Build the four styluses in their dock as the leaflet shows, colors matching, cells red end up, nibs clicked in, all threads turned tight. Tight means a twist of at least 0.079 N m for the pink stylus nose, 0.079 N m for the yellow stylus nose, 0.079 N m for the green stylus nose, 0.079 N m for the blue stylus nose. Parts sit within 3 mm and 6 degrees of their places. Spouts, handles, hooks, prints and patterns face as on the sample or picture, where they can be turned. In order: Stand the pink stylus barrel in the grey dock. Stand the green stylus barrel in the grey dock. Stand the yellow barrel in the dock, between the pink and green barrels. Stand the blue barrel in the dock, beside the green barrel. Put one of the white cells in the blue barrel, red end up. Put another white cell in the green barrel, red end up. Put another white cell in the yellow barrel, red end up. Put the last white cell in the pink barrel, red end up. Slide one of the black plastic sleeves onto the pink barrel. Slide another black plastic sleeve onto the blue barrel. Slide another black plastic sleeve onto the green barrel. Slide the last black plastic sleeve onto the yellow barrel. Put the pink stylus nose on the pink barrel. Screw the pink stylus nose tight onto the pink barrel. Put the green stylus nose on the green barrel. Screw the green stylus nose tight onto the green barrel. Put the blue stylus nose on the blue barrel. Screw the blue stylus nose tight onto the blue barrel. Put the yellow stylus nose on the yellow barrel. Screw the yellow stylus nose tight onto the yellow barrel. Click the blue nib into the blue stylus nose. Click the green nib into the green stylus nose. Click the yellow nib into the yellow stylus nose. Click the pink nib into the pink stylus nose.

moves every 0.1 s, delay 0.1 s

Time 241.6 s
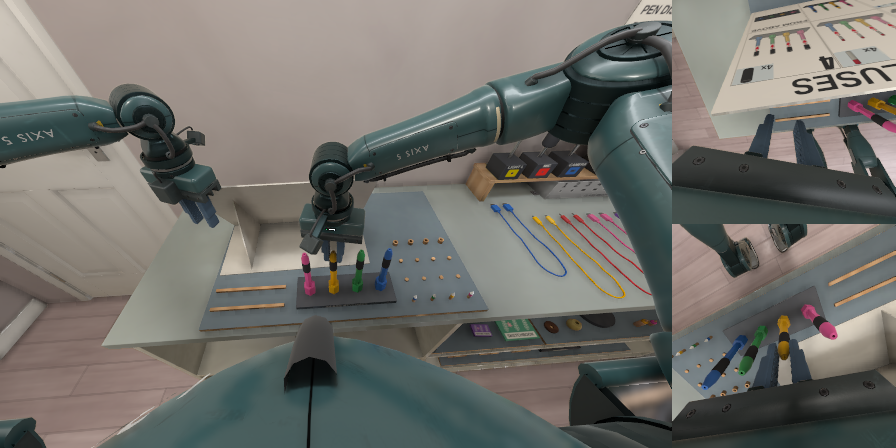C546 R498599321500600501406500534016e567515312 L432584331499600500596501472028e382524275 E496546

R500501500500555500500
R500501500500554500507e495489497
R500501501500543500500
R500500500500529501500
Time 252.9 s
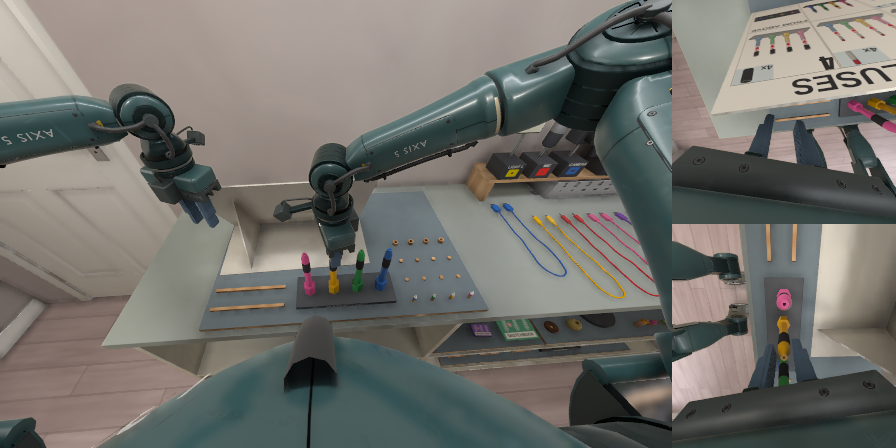C546 R498600321500600501463499593023e566512311 L432583331499600500596501472028e382524275 E496546

R500500500500444500500
R500500500500444500500
R500500501500444500500e502507502
R500500500500444500500
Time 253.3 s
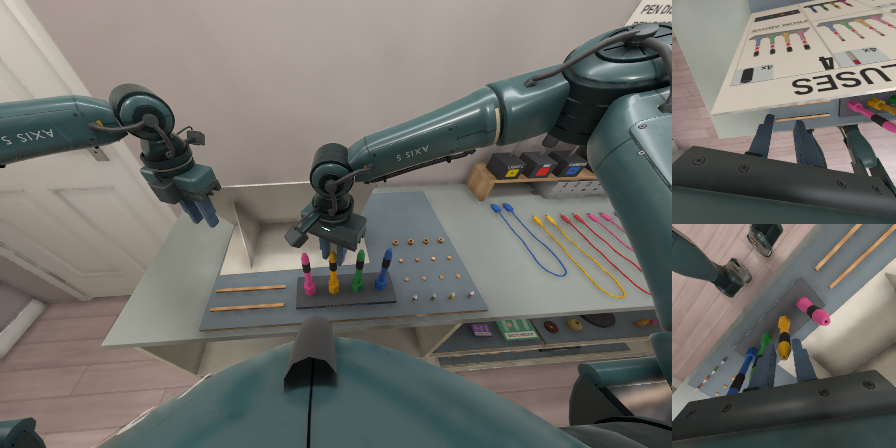C546 R498600321500600501407500537023e568517313 L432583331499600500596501472028e382524275 E496546

R500500500500444500500
R500500500500444500500
R500500500500445500500e500505501
R500500500501444500500
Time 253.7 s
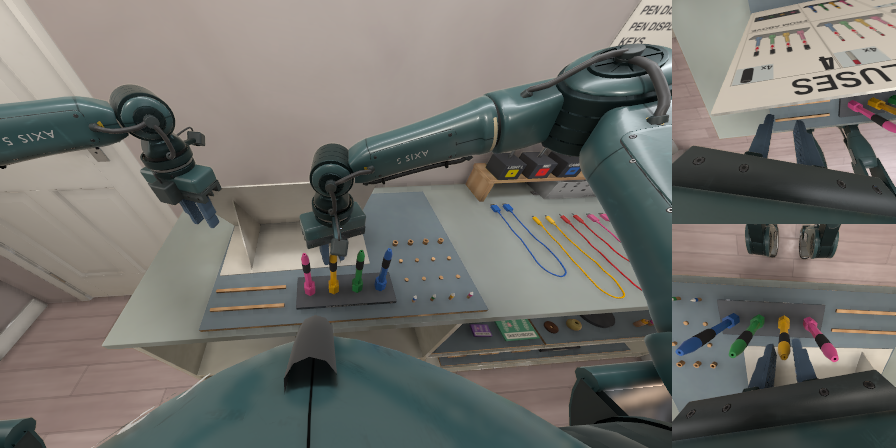C546 R498600321500600500410500456023e569520313 L432584331499600500596501472028e382524275 E496546

R500500500500443500500
R500500500500444500500
R500500500500444500500e502502500
R500500500500445500500
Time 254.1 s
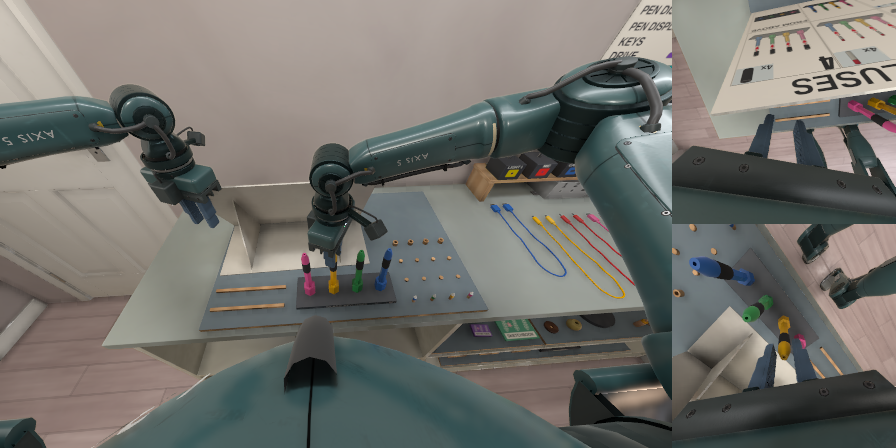C546 R498600321500600501473501404023e570523314 L432584331499600500596501472028e382524275 E496546

R500500500500445500500
R500500500500444500500
R500500500500444500500
R500499500500444500500e501501500
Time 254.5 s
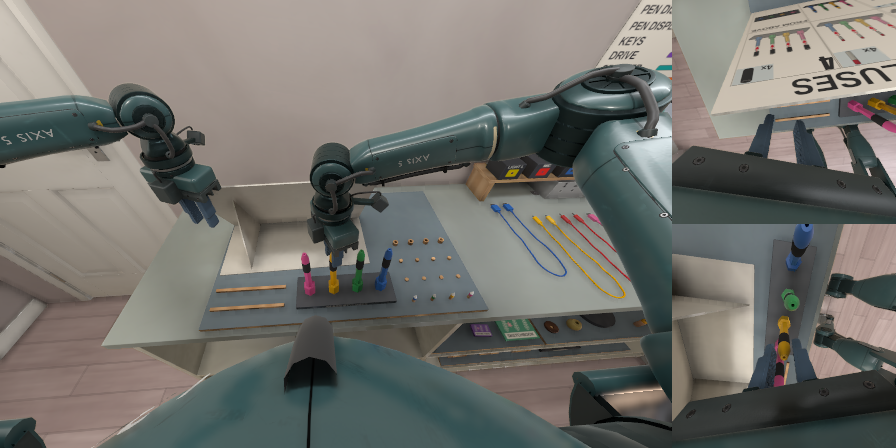C546 R498600321500600501552501415023e571524314 L432583331499600500596501472028e382524275 E496546

R500500500500444500500
R500500500500444500500
R500500500500446500497
R500500500500458500500
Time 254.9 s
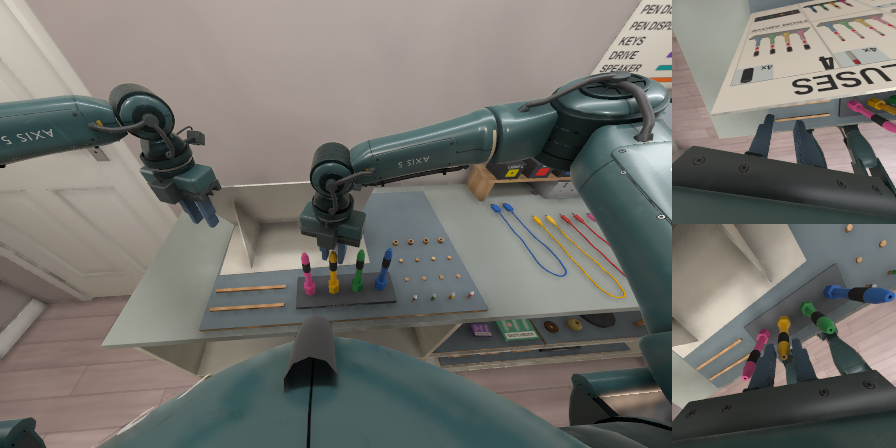C546 R498600321500600500600500492022e571527314 L432583331499600500596501472028e382524275 E496546

R500500500500475500497
R500500500500508500500
R500500500500539500497e497495500
R500500500500554500500
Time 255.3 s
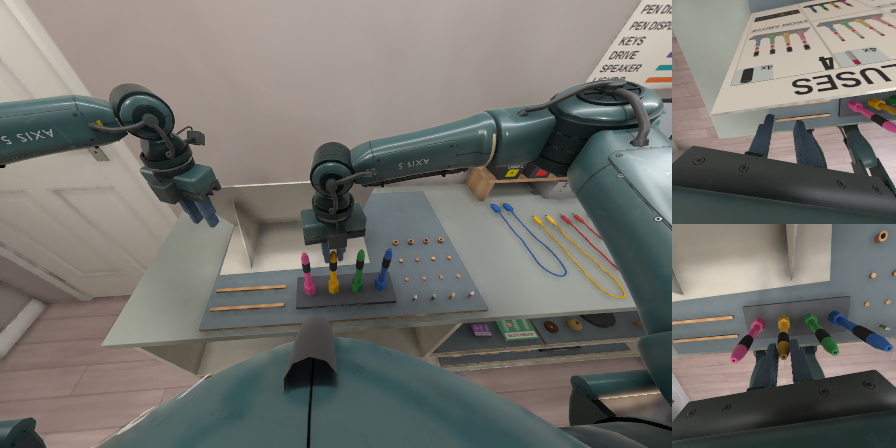C546 R498600321500600500599500514017e571527314 L432583331499600500596501472028e382524275 E496546

R500500500500556500500
R500500500500556500500
R500500500500556500500e498494499
R500500500500556500500
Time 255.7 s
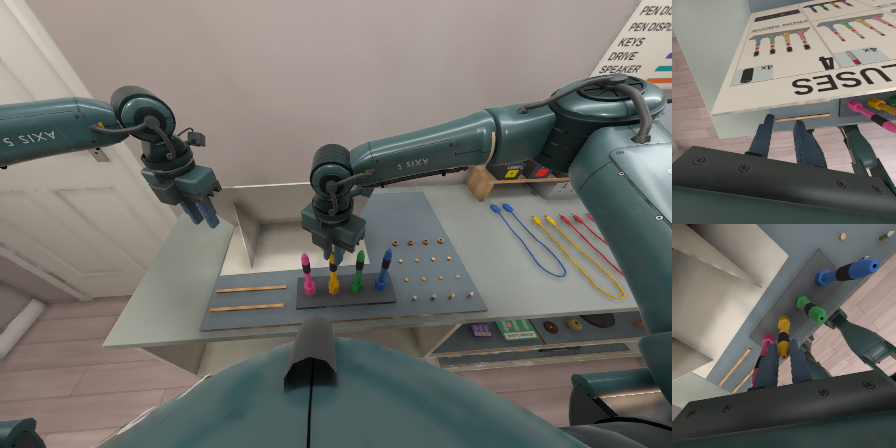C546 R498600321500600501572501430016e571525314 L432584331499600500596501472028e382524275 E496546

R500500500500557500500
R500501500500557500500
R500501500500555500500e498494499
R500501500500556500500
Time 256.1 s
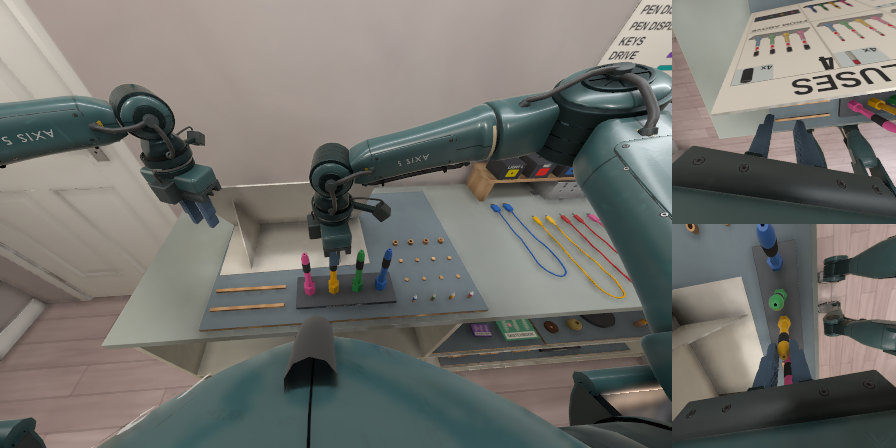C546 R498600321500600501506501400016e570524314 L432584331499600500596501472028e382524275 E496546

R500501500500557500500
R500501500500556500500
R500501500500556500500
R500501500500556500500e497492499
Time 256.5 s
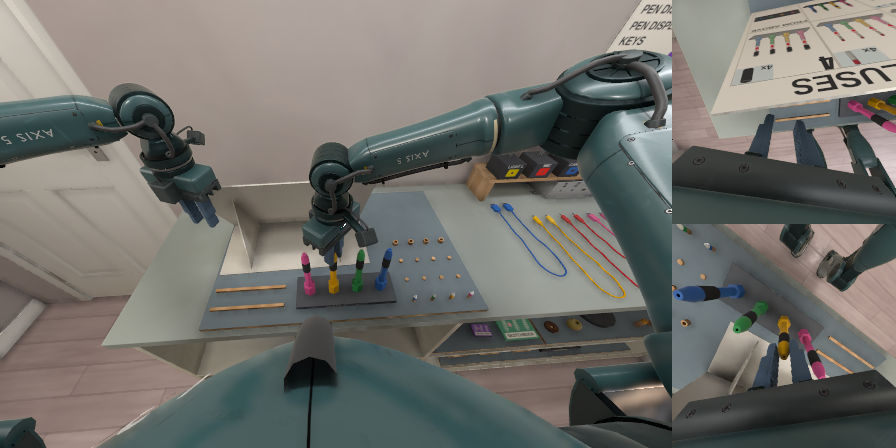C546 R498600321500600501430500428016e569521313 L432583331499600500596501472028e382524275 E496546

R500501500500555500500
R500501500500556500500
R500501500500553500500
R500501500500542500500
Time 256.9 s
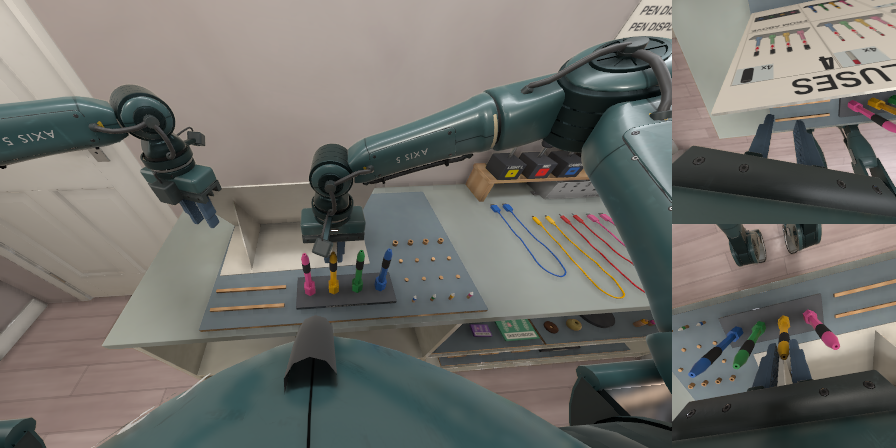C546 R498600321500600501400500503016e568518313 L432584331499600500596501472028e382524276 E496546

R500501500500528500500
R500501500500514500500
R500500500
hold
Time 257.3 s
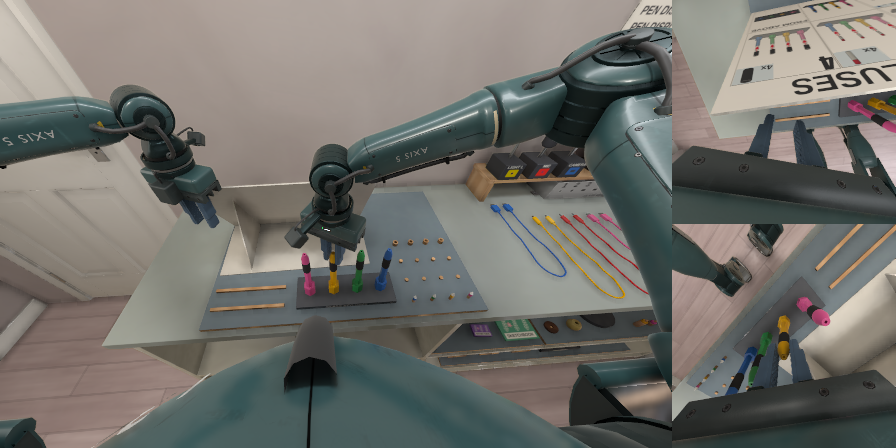C546 R498600321500600501412500547016e568517313 L432584331499600500596501472028e382524275 E496546

hold
R500500500500508500492
R500500500500517500492e498496499
R500500500500521500492
